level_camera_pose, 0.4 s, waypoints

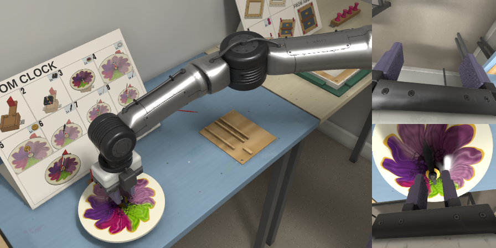R -142 712 540, -1 100 0, 73 0 68, 27. L 332 534 279, 0 100 0, -68 0 74, 94. Base. Camera 798, 0 68 73, 100 -1 0
R464678385499600500573500568027 L583634320500600500432500574094 B500500500

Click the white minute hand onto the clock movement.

R470672406500600500561500579027
